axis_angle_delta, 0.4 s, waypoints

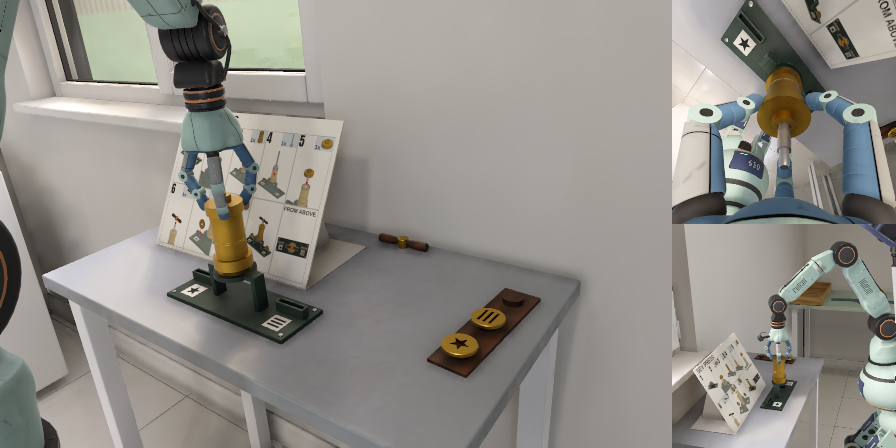R 439 114 184, 0 0 -100, 14 -99 0, 53, tips 0 -34 146, 30 16 146, -30 18 146. Base. Camera -165 -443 470, 79 47 -39, 48 -88 -8

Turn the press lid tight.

position: 0.0 0.0 0.1; rotation: 0.00 0.00 -1.00 26.5; gripper: 3.8; thumb: 0.0 2.1 -0.7; index: -2.7 -1.3 -1.2; middle: 2.6 -1.8 -1.2
